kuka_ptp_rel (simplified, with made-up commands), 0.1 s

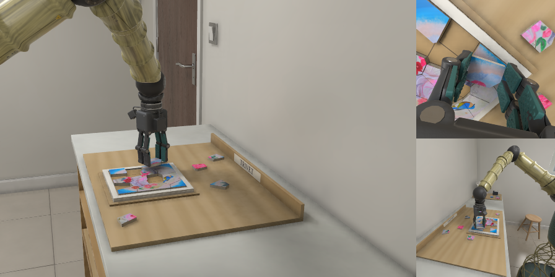R joints 129 16 43 107 -57 -52 -49, 691 -11 869, 1 0 -100, 93 37 1, 51. Torso joints 532. Camera 364 -1326 1342, 34 89 -29, 94 -35 2

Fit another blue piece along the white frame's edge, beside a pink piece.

PTP_REL {A1 1.23, A2 -0.96, A3 -0.96, A4 1.97, A5 0.69, A6 1.79, A7 6.36}
GRIP(46.7)
